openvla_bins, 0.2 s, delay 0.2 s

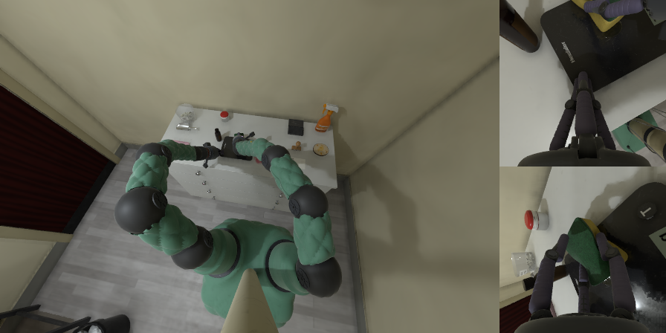R -71 -190 1120, -7 -37 92, 89 39 23, 49. L -182 -94 1086, 43 -11 90, 90 8 -42, 2. Camera 947, 0 -47 -88

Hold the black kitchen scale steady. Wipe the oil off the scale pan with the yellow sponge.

130 147 118 128 128 128 120 128 128 128 128 128 128 0
